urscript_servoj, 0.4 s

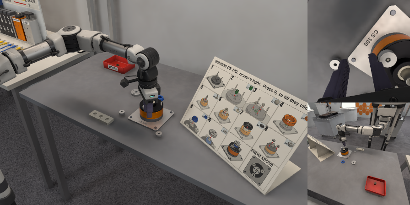R joints 6 96 90 88 -97 -90 -54, 601 -435 83, 0 0 -100, 64 77 0, 32. Torso joints 661. Base. Camera -76 -910 693, 69 45 -57, 55 -83 0
servoj([0.1069, 1.6841, 1.5757, 1.5348, -1.6851, -1.5699, -0.9490])
rq_move(181)
set_torso([0.661])
set_base([0.000, 0.000, 0.0000])

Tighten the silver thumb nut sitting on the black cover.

servoj([0.0741, 1.6779, 1.5655, 1.5729, -1.6783, -1.5752, -0.9550])
set_base([0.000, 0.000, -0.0011])
